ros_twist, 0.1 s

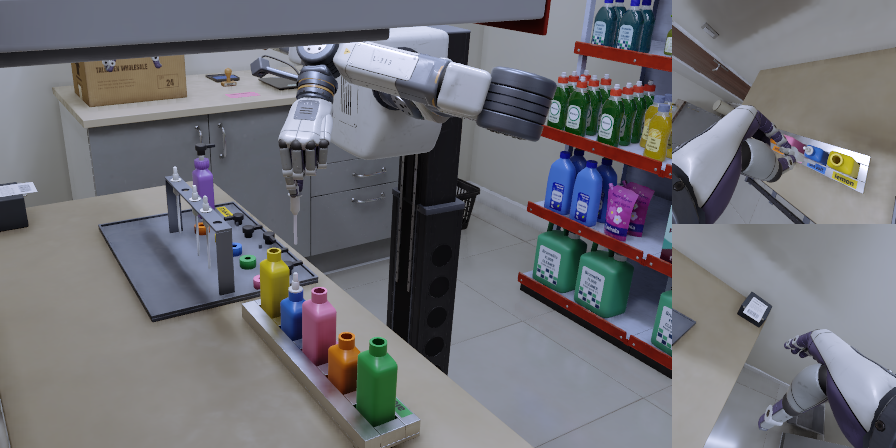R 491 -434 325, 0 0 -100, 100 0 0, 96, tips 15 -12 123, 21 106 124, 4 106 125, -13 107 122, -28 104 102. L 397 387 265, 2 1 -100, -62 -79 -2, 1, tips 15 -35 124, 16 -57 126, 7 -45 62, -10 -42 56, -22 -42 51. Base. Camera 792 1346 640, -40 -83 -39, -90 43 1

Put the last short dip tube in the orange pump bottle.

right_twist: {linear: {x: 0.000, y: 0.000, z: 0.000}, angular: {x: 0.00, y: 0.00, z: 0.00}}
right_gripper: {position: 0.096}
right_thumb: {thumb_x: 0.000, thumb_y: 0.000, thumb_z: 0.000}
right_index: {index_x: 0.000, index_y: 0.000, index_z: 0.000}
right_middle: {middle_x: 0.000, middle_y: 0.000, middle_z: 0.000}
right_ring: {ring_x: 0.000, ring_y: 0.000, ring_z: 0.000}
right_little: {little_x: 0.000, little_y: 0.000, little_z: 0.000}
left_twist: {linear: {x: 0.007, y: 0.244, z: 0.013}, angular: {x: 0.04, y: -0.03, z: -0.02}}
left_gripper: {position: 0.000}
left_thumb: {thumb_x: 0.000, thumb_y: 0.000, thumb_z: 0.000}
left_index: {index_x: 0.000, index_y: 0.000, index_z: 0.000}
left_middle: {middle_x: 0.000, middle_y: 0.000, middle_z: 0.000}
left_ring: {ring_x: 0.000, ring_y: 0.000, ring_z: 0.000}
left_little: {little_x: 0.000, little_y: 0.000, little_z: 0.000}
cmd_vel: {linear: {x: 0.000, y: 0.000}, angular: {z: 0.00}}
